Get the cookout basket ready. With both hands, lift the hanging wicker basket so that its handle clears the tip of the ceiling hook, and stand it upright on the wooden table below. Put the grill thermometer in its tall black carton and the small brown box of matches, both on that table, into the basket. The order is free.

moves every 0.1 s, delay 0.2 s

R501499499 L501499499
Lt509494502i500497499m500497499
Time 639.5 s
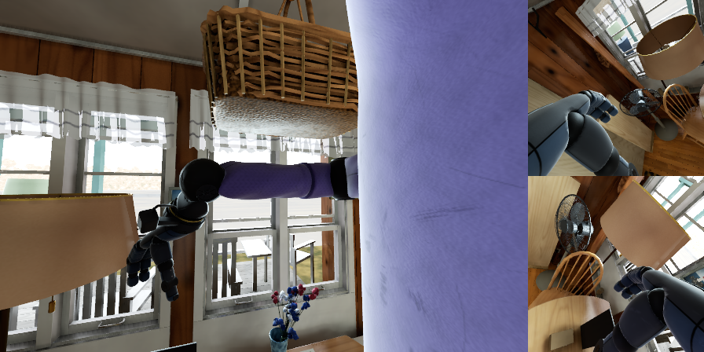C497 R454541326500600500413500550083t517489604i526592607m507592607e546496345 L400445211500600500587500450083t517511604i526408607m507408607e434445139 E440496

L502499499t536472499i500489497m500489497
Lt550446486i500473488m500473488
Lt539427469i500473486m500473486
Lt502426460i500479486m500479486
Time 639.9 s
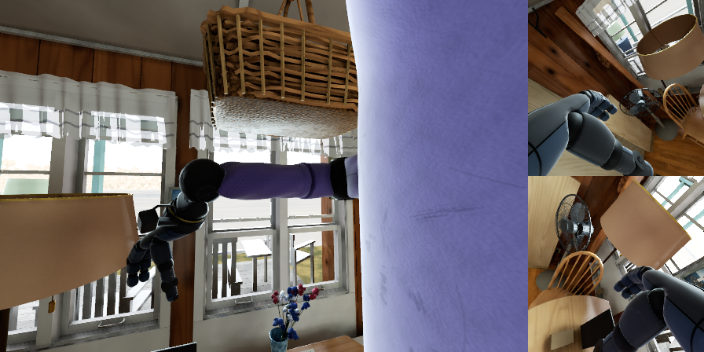C497 R454541326500600499413500550083t517489604i526592607m507592607e546496345 L400445211501600500587500450080t540496606i526401605m507401605e434445139 E440496

Lt483449470i500489491m500489491
Lt481474485i500494494m500494494
Lt493493495i500496496m500496496
Rt500501500i500499500m500499500 Lt495497499i500497497m500497497
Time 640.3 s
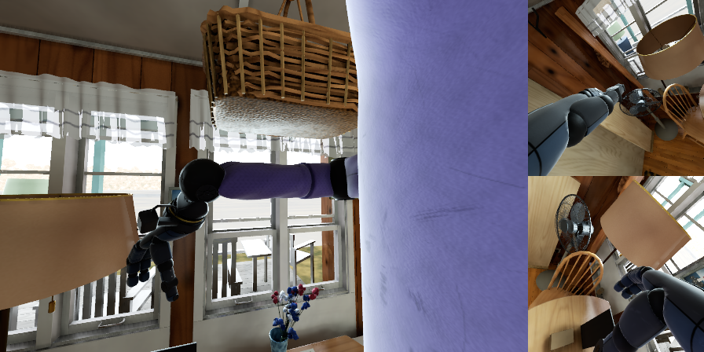C497 R454541326500600499413500549083t517489604i526592607m507592607e546496345 L400445211501600500587500450027t558417566i526375589m507375589e434445139 E440496

R505498502t500504501i500497500 L503499500500500502500
R511498505t500513503i500490501m500495501 L505500503499501504500i500498498m500498498
R522498512t500507502i500497501m500498500 L508500507497501507500
R533498519t500499500i500499500m500498500 L512500512495502511500
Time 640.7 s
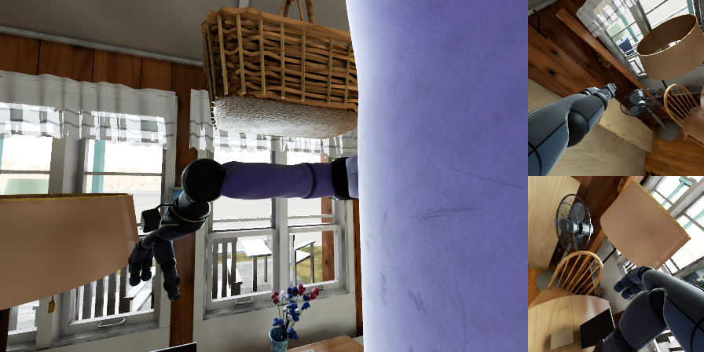C497 R455541327500600500413500549083t517492605i526590607m507590607e546496345 L401445212499600500587501450026t552412564i526372586m507372586e435445139 E440496

R542498524 L516501515494503514500
R547498526 L518502517493503516500
R548496527 L517502518493503517500
R548495527500501500500 L516502518493503517500
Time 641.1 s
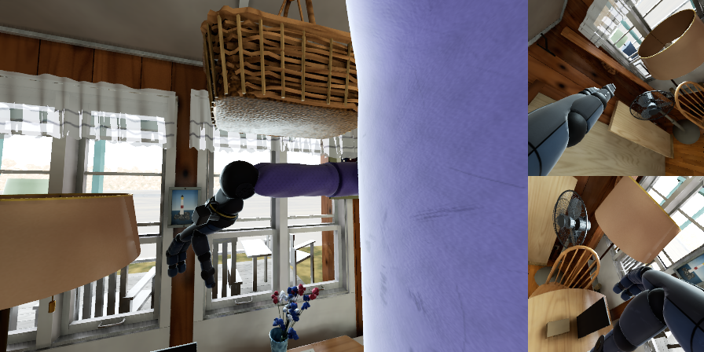C497 R469541336500600500413500549078t517494606i526588607m507588607e561495346 L405446217481598492584512447026t551412564i526370585m507370585e435443141 E440496

R548495527501503500500 L516503517493503517500e507489514
R548495526501506500500 L516503517493503517500e508488514
R549494525502510500500 L516503516493503517500
R550493524503514500500 L516503516493503517500
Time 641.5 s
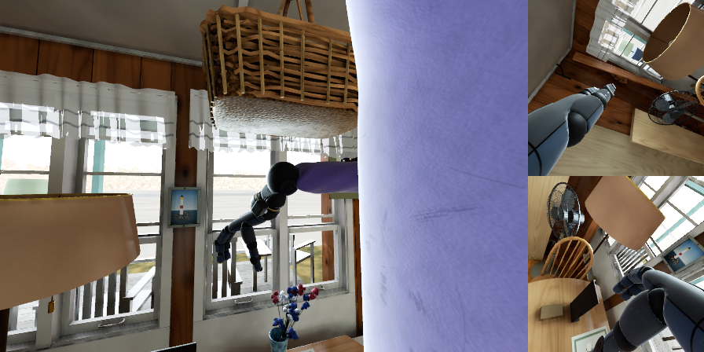C497 R490539349499600500415499552079t517493605i526588607m507588607e584492341 L411448226456588483576527441026t551412564i526370585m507370585e438439146 E440496

R549491523503516501500 L516503517493504516500
R548490523504517501500e534498477 L516503517493504516500
R549489523504517502500 L515504516493503517500
R549488522504517502500 L515503516493503517500
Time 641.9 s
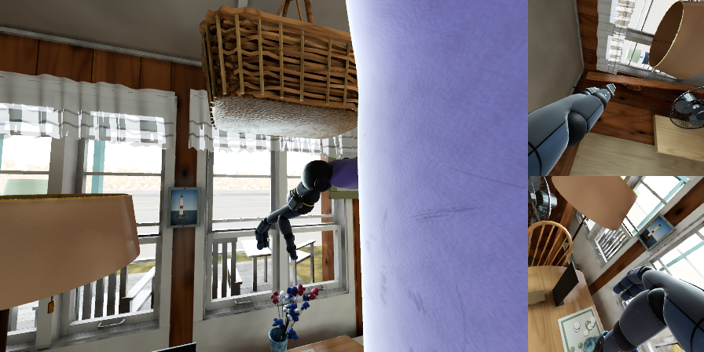C497 R511537360498600504428496569079t517493605i526588607m507588607e602489332 L417449234435572477565538434026t551412564i526370585m507370585e440434153 E440496

R550487520505516502500 L516503517493504517500
R549485519505516503500 L516504517493504517500e514491522
R549483518505516503500 L515504516493504517500
R550482517505517503500e520502472 L515503516493504516500
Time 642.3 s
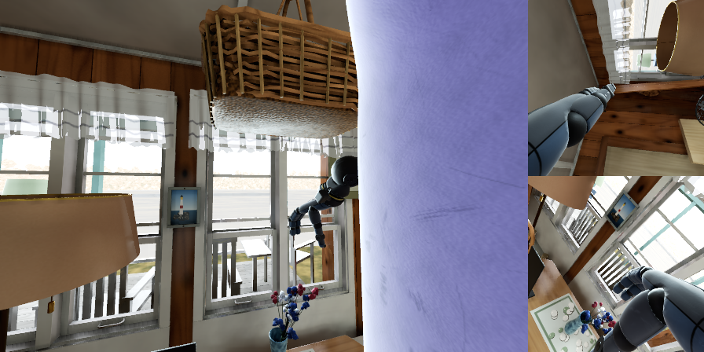C497 R533532371497599511448489584079t517493605i526588607m507588607e616487319 L423450242417550475550545426026t551412564i526370585m507370585e445431163 E440496

R550480516505516504500e519504471 L515503517493504516500
R549479514505516505500e516503472 L515503517493504517500
R548476512505516505500e514503474 L515503517493504517500
R548474510504515505500 L515503517493504517500
